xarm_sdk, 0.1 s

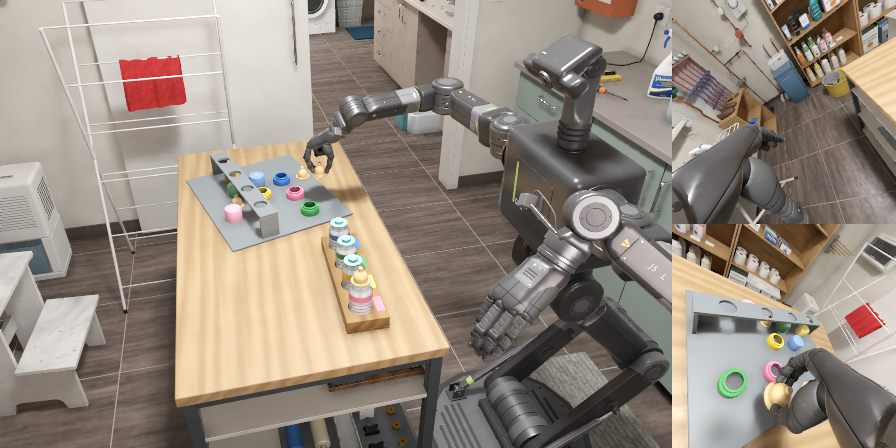R 463 -556 133, 0 -1 -100, 86 -51 0, 27, tips 15 25 124, 24 67 125, 6 68 125, -10 41 58, -22 41 53. L 348 396 318, 0 0 -100, -97 -25 0, 96, tips 15 12 123, 21 -106 124, 4 -106 125, -13 -107 122, -28 -104 102. Base. Camera 738 960 950, -17 -81 -55, -98 22 -2
right.set_servo_cartesian([463.4, -556.3, 132.5, 179.7, 0.3, 59.2])
right.set_gripper_position(243)
right.move_thumb(14.7, 25.2, 124.3)
right.move_index(24.1, 67.1, 125.5)
right.move_middle(6.1, 68.2, 125.1)
right.move_ring(-9.8, 40.6, 58.0)
right.move_little(-21.5, 40.6, 52.7)
left.set_servo_cartesian([348.4, 395.6, 317.6, -179.8, 0.0, -75.8])
left.set_gripper_position(850)
left.move_thumb(15.1, 12.0, 123.1)
left.move_index(21.1, -105.7, 124.2)
left.move_middle(4.0, -106.2, 125.3)
left.move_ring(-12.5, -106.9, 121.5)
left.move_little(-28.1, -104.4, 102.2)
base.move(0.0, 0.0, 0.0)

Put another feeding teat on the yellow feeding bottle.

right.set_servo_cartesian([465.9, -485.4, 141.6, 179.9, 0.2, 65.9])
right.set_gripper_position(110)
right.move_thumb(16.1, 36.7, 121.5)
right.move_index(23.0, 62.3, 124.3)
right.move_middle(6.0, 63.1, 123.7)
right.move_ring(-9.8, 41.5, 56.7)
right.move_little(-21.2, 41.0, 52.1)
left.set_servo_cartesian([348.6, 395.7, 317.5, -179.9, -0.1, -75.8])
base.move(0.1, -0.1, 0.0)
